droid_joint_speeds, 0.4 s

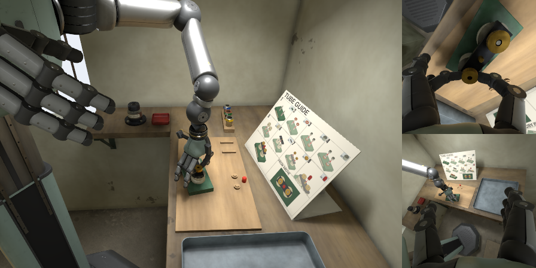R joints 95 58 -55 137 -64 11 -138, 439 -47 572, 35 71 -61, 82 -55 -17, 126, tips 0 -75 145, 23 74 147, 0 74 147, -23 74 147. L joints 76 70 -113 113 -56 -18 23, 375 367 80, 2 -1 -100, 27 96 -1, 24, tips 0 23 128, 23 -78 145, 0 -18 130, -23 -77 145. Torso joints 924. Base. Camera 707 -227 695, -40 73 -56, 87 49 3

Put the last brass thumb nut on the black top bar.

[0.01, 0.00, 0.00, -0.01, 0.00, 0.01, 0.00, 0.00, 0.000, 0.000, 0.000, 0.000, 0.000, 0.000, 0.000, 0.000, 0.000, 0.000, 0.000, 0.000, 0.19, -0.02, -0.22, -0.01, 0.07, 0.08, -2.18, 0.93, 0.000, 0.000, 0.000, 0.000, 0.000, 0.000, 0.000, 0.000, 0.000, 0.000, 0.000, 0.000, -0.003, 0.000, 0.000, 0.000]
